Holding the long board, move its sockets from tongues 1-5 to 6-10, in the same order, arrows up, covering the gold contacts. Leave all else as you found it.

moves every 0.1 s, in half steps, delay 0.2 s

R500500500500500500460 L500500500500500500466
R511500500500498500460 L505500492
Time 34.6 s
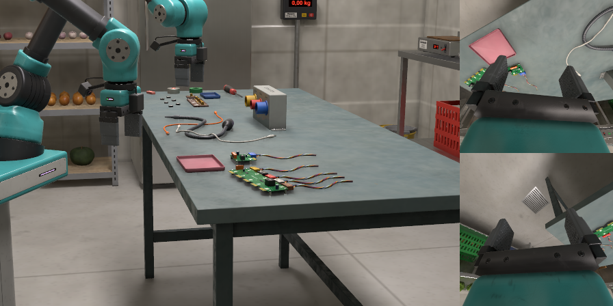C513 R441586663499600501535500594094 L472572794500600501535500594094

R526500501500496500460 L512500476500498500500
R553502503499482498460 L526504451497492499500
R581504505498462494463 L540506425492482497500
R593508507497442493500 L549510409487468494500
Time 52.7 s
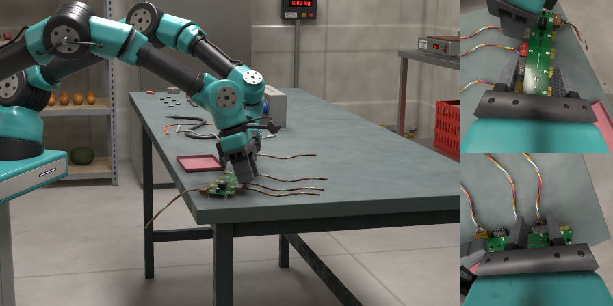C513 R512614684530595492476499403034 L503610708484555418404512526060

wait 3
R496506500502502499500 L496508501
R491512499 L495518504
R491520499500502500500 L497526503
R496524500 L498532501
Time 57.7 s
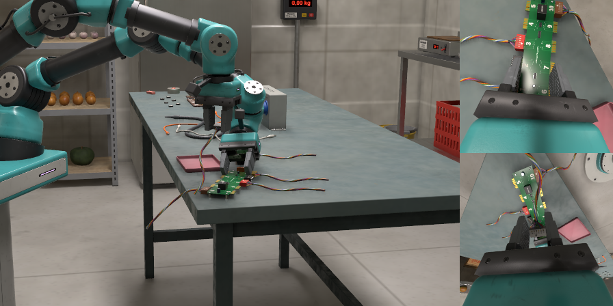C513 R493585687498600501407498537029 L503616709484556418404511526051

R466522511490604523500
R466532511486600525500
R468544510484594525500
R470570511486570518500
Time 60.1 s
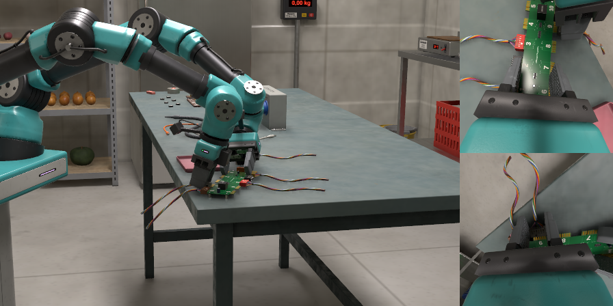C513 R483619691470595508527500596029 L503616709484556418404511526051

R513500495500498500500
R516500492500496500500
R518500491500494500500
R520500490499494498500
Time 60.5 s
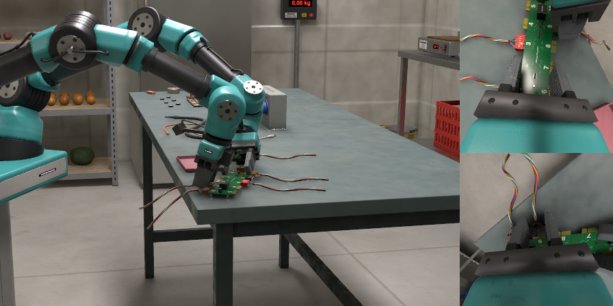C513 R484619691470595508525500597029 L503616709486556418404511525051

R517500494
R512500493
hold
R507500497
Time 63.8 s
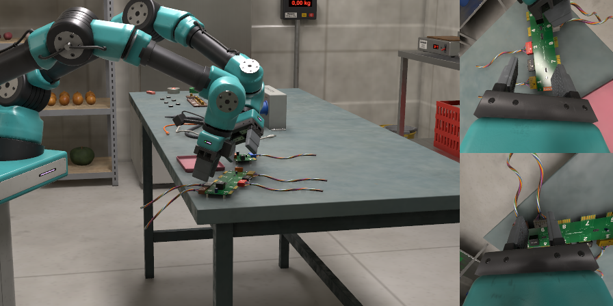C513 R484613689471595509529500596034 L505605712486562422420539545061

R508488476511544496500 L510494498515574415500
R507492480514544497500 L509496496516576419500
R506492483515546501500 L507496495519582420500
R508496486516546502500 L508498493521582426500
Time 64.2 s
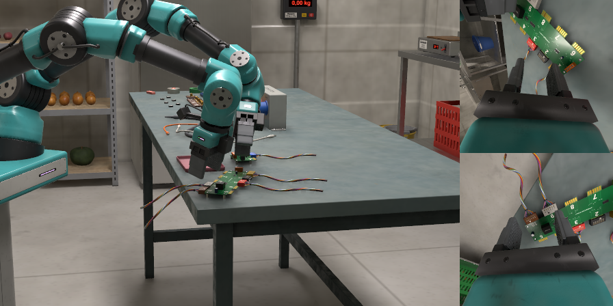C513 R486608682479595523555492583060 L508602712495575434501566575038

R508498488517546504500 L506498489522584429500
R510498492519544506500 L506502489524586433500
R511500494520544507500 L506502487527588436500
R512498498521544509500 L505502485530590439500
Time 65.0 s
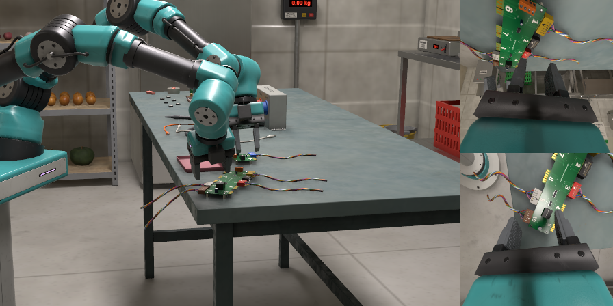C513 R490607678498584555596485525060 L511602708511591460599486493035

R515502511523536517500 L504506477539596457500
R516504513526536518500 L503510473541598463500
R516506515526532518500 L502514471545598466500
R515508518522526517500 L502518465544596470500
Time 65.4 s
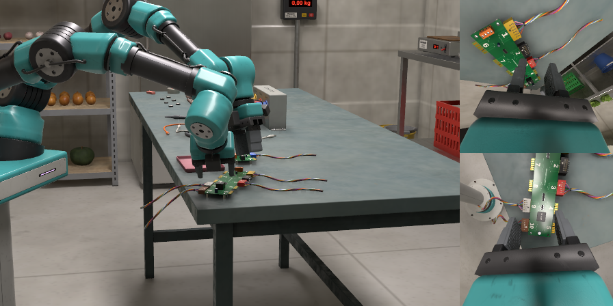C513 R493607680507573568600495495060 L512603703520595474559468426035

R514508520516518513500 L500526461544590475500
R510508515509510507500 L500538466532564483500
R506510511505504502500 L498542473516534492500
R502510506 L501534487506512498500
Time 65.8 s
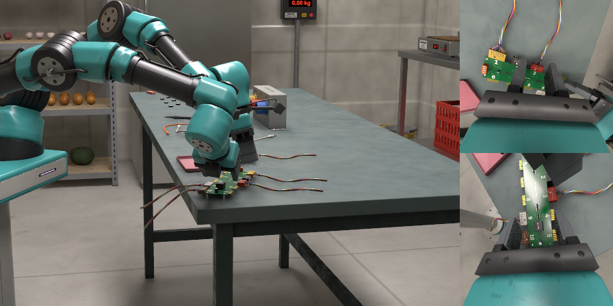C513 R496608683513563577596510475060 L512607696528595489488492401035

R501506502 L500518496
L500508500
hold
hold
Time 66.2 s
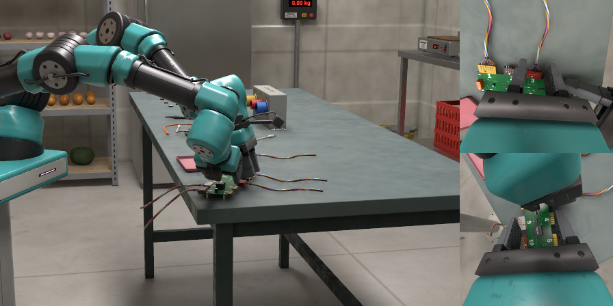C513 R497610685514561578596512474060 L512613693530595492473500404035

hold
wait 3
R497508503 L498506501
R495516504 L496512501500498500500
R496524501 L496518501
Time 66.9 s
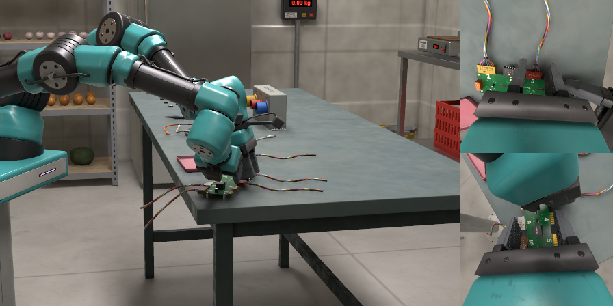C513 R497610685514561578596511474060 L512614693530595491473500404035

R498528501 L498522501
R500524500 L500518500
R500514500 L500510500
hold
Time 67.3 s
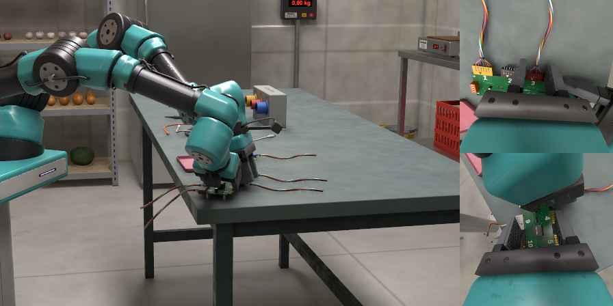C513 R496615685514561578596511474060 L511617693530595492474500403035

hold
R500506500500500500478 L500500500500500500483
hold
hold
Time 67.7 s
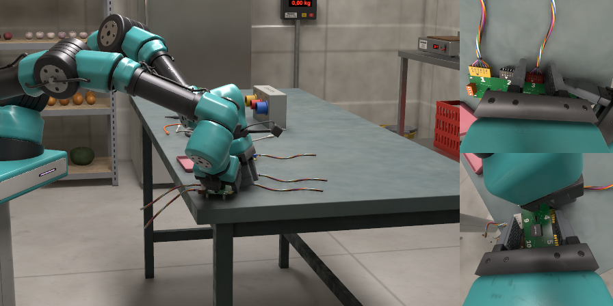C513 R496616685514561578596511474060 L511619693530595492474500403035

hold
hold
hold
hold
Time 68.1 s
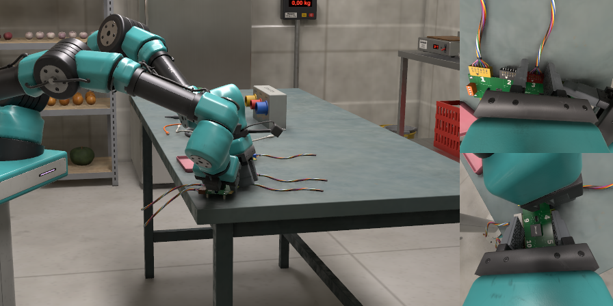C513 R496616685514561578596511474051 L511619693530595492474500403029

R499508503 L504500499
R499510503 L509500496500502500500
L515500494
L517500494499502498500
L519500495499504498500
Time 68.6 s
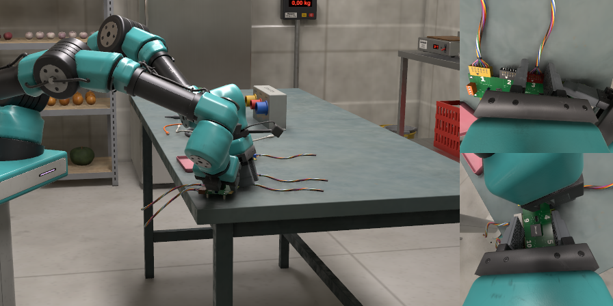C513 R497616685515561578596511473051 L511619693529595492473500404029

R495510504 L518500495
L509500496
hold
hold
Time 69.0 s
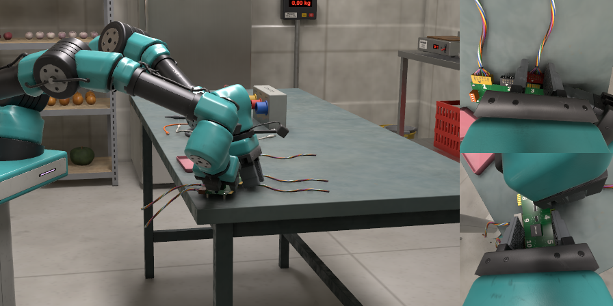C513 R497616685515561578596511474051 L515619692529595491471500404029

hold
hold
hold
L500488500
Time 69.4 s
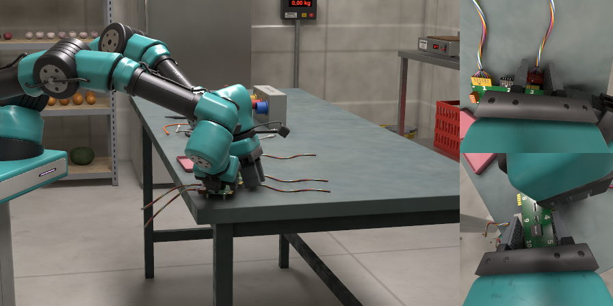C513 R496616685515561578596511474051 L515619691530595491471500404029

L498470501
L494438507499494503500
L490412512498486505500
L480404520491462510500
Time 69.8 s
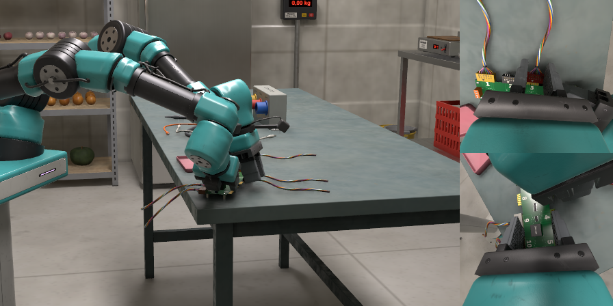C513 R496616685515561578596511474051 L515614692529595491472500404029

L473412523487438518500
L467428525485418523500
L465448522486408525500
L463460521488400526500
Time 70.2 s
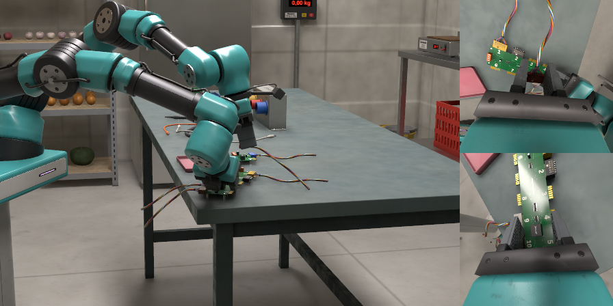C513 R496616685514561578596511474051 L510594696523597493506491401029

L464472518492398524500
L465480515497396525500
L464486514498394524500
L466494511502396523500
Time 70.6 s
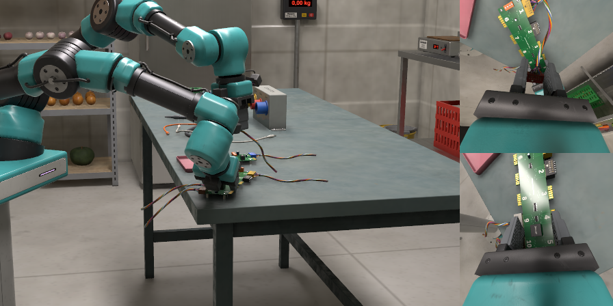C513 R496616685514561578596511474051 L502586701509600498574492433029

L468496510506396521500
L467504508512396519500
L466508507515398518500
L465514505520396518500
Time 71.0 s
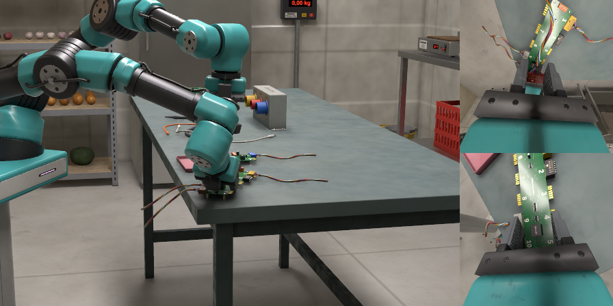C513 R496616685514561578596511474051 L495585703494600502600506505029

L465520505522396517500
L467534502525400514500
L465548498528406513500
L466574494521432511500
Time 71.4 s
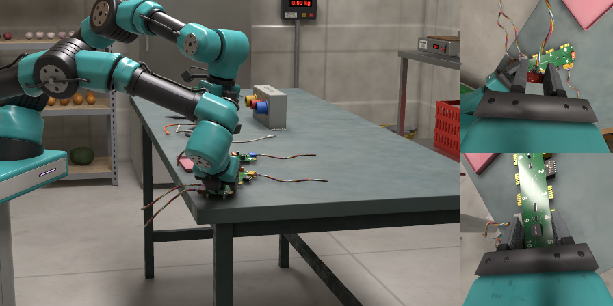C513 R496616685514561578596511474051 L487588704479598506566510574029

L470594490513460506500
L485600489505482502500
L498596488
L511568489
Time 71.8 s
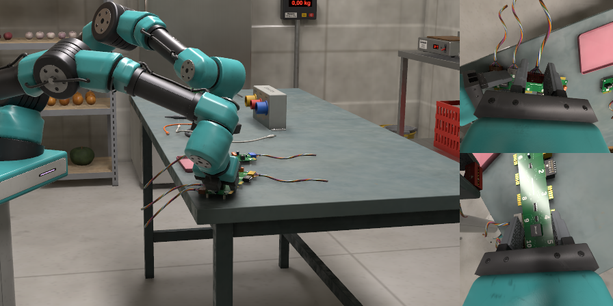C513 R496616685514561578596511474051 L481605703470595509528500596029

L515542490
L515518494
L510506498
L506500500
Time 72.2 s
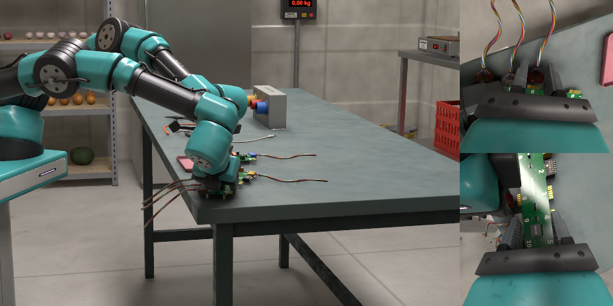C513 R496616685514561578596511474051 L483618701470595508527500596029

hold
hold
hold
hold
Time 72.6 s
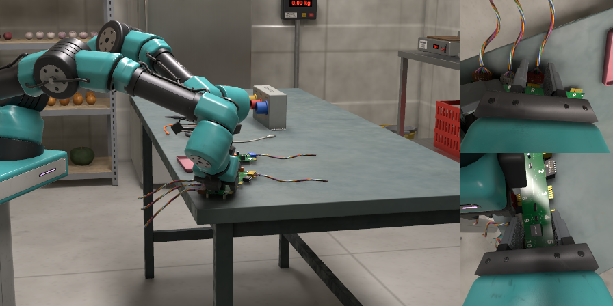C513 R496616685514561578596511474051 L484619701470595508527500596029

hold
hold
L502500499502498499500
L504502500
L506502500
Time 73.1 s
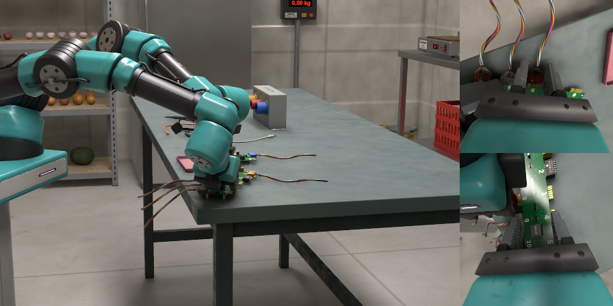C513 R496616685514561578596511474051 L484619701470595508527500596029

L508500499
L510500498
L510502498500502500500
L512502498
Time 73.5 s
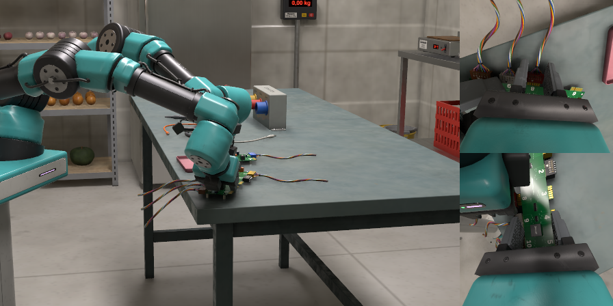C513 R496616685514561578596511474051 L485619701470595509526499596029

L515502499499502498500
L516502498499504498500
L518502497
L516502498499502498500
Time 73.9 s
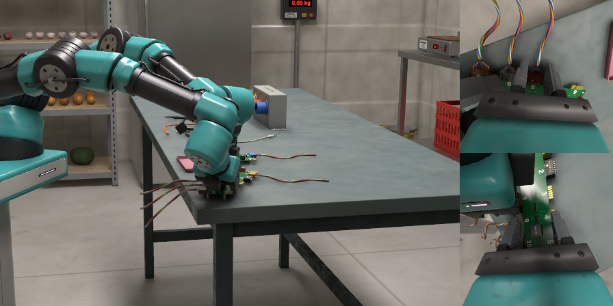C513 R497616685516561578595511472051 L487619700470595509528499596029

L513502499
L510502498499500498500
hold
L502502499499496498500
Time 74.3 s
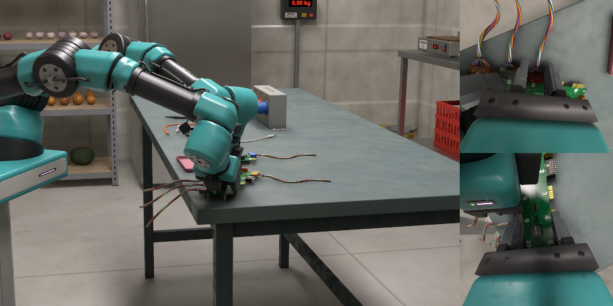C513 R497616685517561577595510471051 L488619700470595510530500595029

L494502500499494498500
L490502502499494498500
L490502502
L494502500500498500500
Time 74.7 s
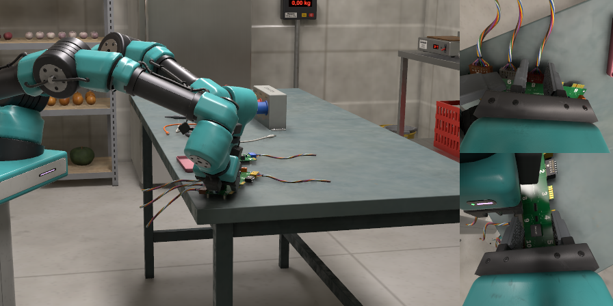C513 R497616685516561578596511472051 L488619700470595509528499596029

hold
hold
L498502501500500500510
L498500501500500500505
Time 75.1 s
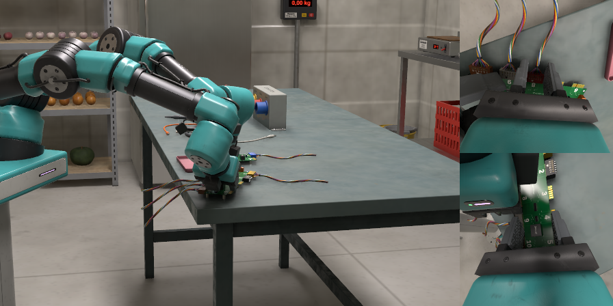C513 R496616685514561578596511474051 L487619700471595508526499596029

hold
L501498497
hold
L500500500
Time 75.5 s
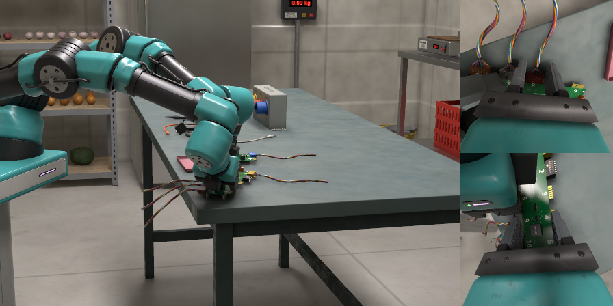C513 R496616685514561578596511474051 L486619700471595508526499596034

hold
L500492500
L502480499
L511466500499500498500
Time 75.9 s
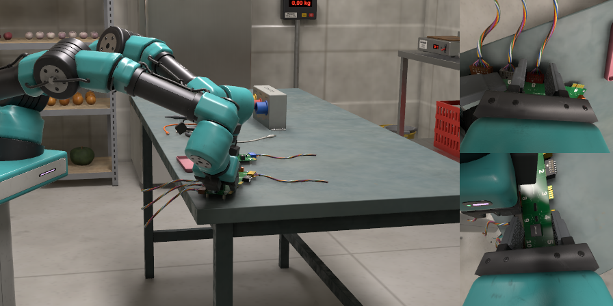C513 R496616685514561578596511474051 L486618700471595509526499596034

L525458503498500494500
L552462508493500477500
L584472513489500455500
L597488514485500444500
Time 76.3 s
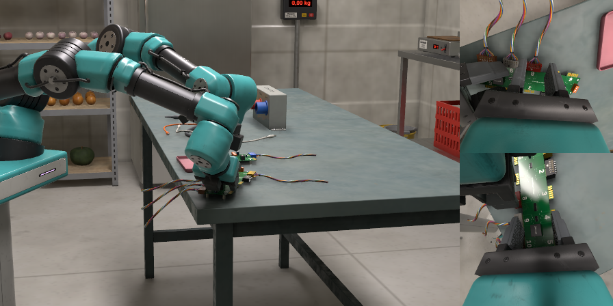C513 R496616685514561578596511474051 L490611700474596507526500596034

L595506513485502444500
L576518509489502455500
L547528506494502474500
L522526502498500488500
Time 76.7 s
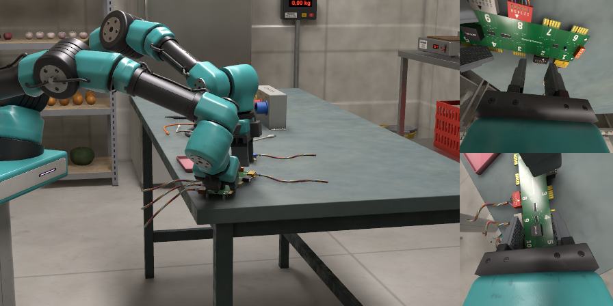C513 R496616685514561578596511474051 L510610703512599497527500596034

L509518501
L502506499
hold
hold
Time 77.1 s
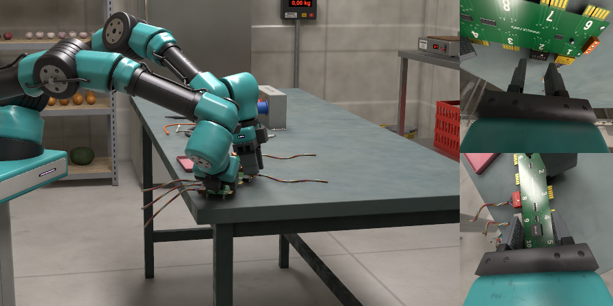C513 R496616685514561578596511474051 L515614703520598495527499596034

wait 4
L500508500
L499514498
L499520498
L500522500
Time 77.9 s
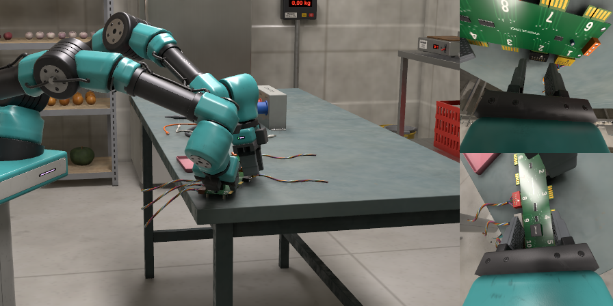C513 R496616685514561578596511474051 L514615703520598495527499596034

L500518500
L500512500
hold
hold
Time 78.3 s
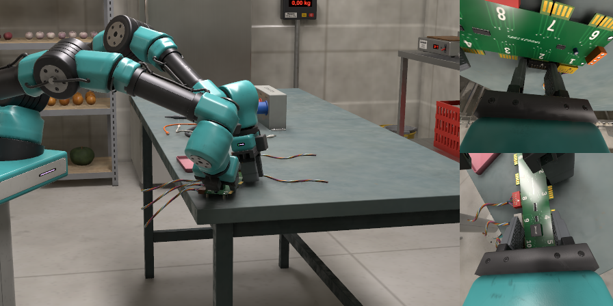C513 R496616685514561578596511474051 L514619703520598495527499596034

L500500500498500501484
hold
hold
hold
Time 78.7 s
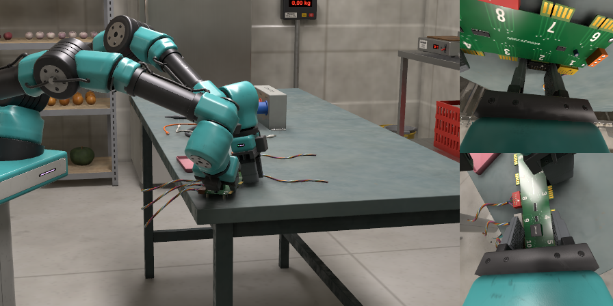C513 R496616685514561578596511474051 L514619703520598494527500596030

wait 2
L505500496
L509500495500502500500
L515500494500504500500
L519500493499504498500
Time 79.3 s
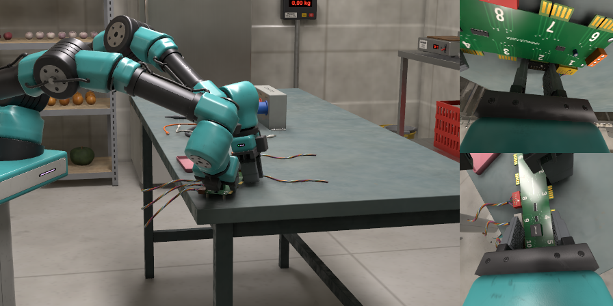C513 R496616685515561578596511473051 L515619703520598494527500596029

L521500492499504498500
R495510504 L519500495499504498500
L514500497
L504500499500502500500
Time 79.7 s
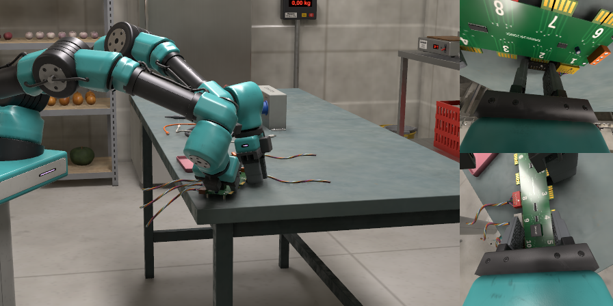C513 R497616685516561578595511471051 L517619702519598494530500595029

hold
L500500500
hold
hold
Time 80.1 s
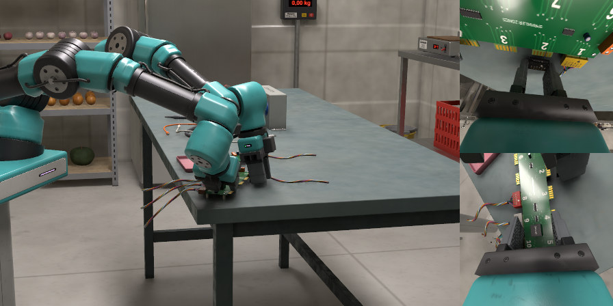C513 R496616685515561578596511474051 L519619701520598493532500595029

hold
hold
L498488501
L494474502502506499500
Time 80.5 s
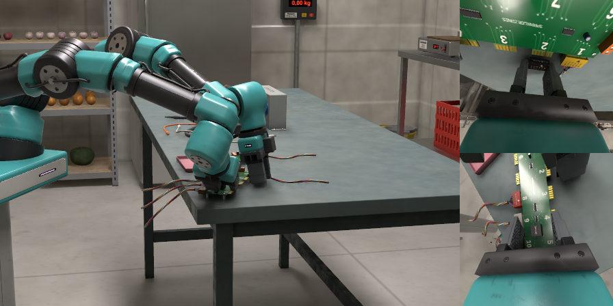C513 R496616685514561578596511474051 L519619701520598493532500595029

L478456510507532502500
L462448519515562505500
L454456520517584506500
L451474519518598508500
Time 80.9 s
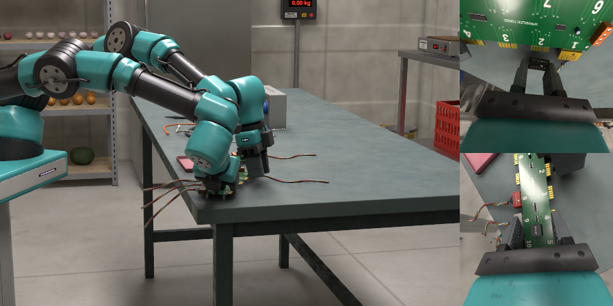C513 R496616685514561578596511474051 L517614702519598494541498591029

L453486518517602511500
L456490515515602511500
L460494513511606511500
L464498512509602512500
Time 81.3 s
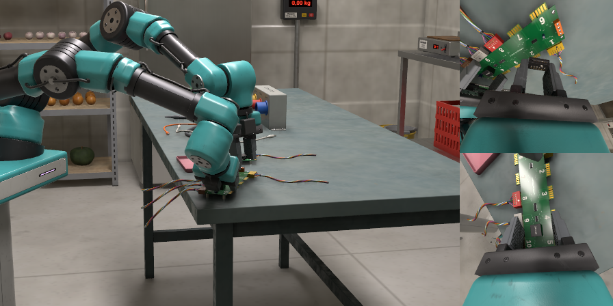C513 R496616685514561578596511474051 L507607707510599497590493544029

L465502509506600511500
L464504507502602512500
L469506508501600515500
L469508508499602515500
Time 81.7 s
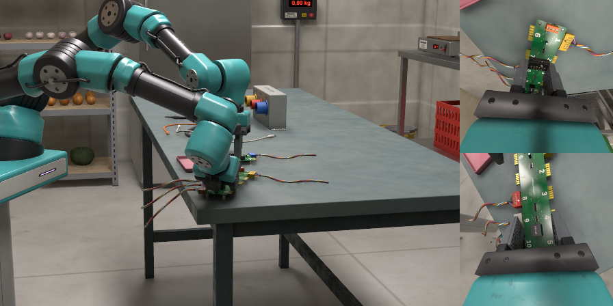C513 R496616685514561578596511474051 L499606709500600500595500467029

L470510505495600515500
L470514505493600515500
L470518505490598514500
L469530503489590515500
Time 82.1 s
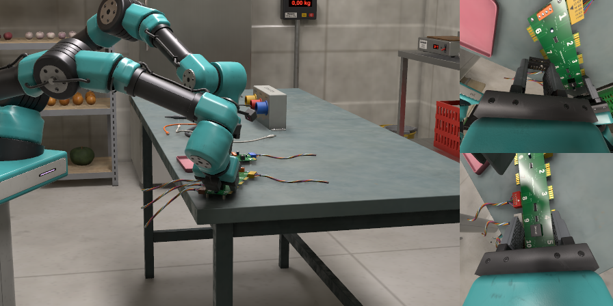C513 R496616685514561578596511474051 L492608711491600503554507416029

L472540500488578513500
L486544497493546509500
L505534496
L511520496
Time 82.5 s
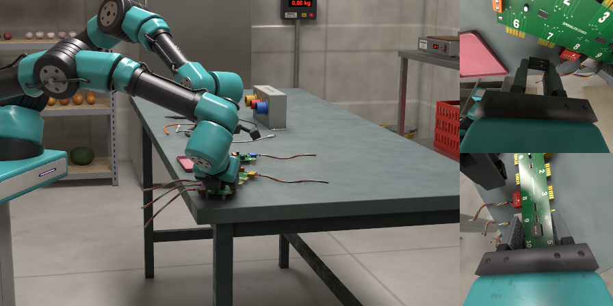C513 R496616685514561578596511474051 L485614712481598505480501402029

L509508496
hold
L503500501
hold
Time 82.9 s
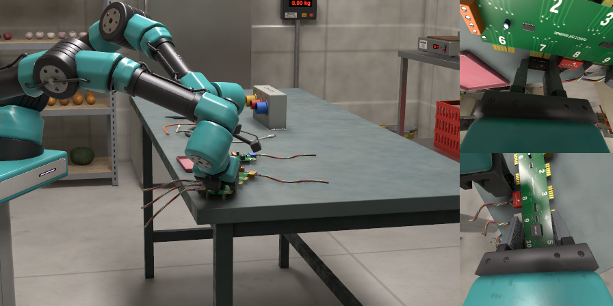C513 R496616685514561578596511474051 L486619711480598506473500404029

hold
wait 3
L504500500500502500500
L507502502500504500500
L507502502
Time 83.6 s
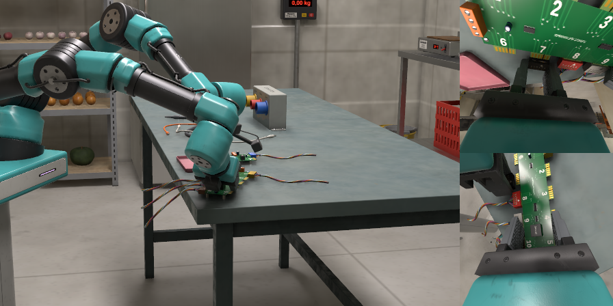C513 R496616685514561578596511474051 L487619711480598506473500404029

L508500499
L510500498500502500500
L513500499
L515500499499504498500
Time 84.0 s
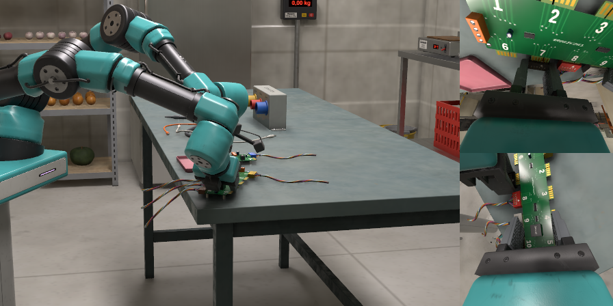C513 R496616685515561578596511473051 L488619711480598506471500404029

L518500497499504498500
L520500497499504498500
L520500497499504498500
L518500497499504498500
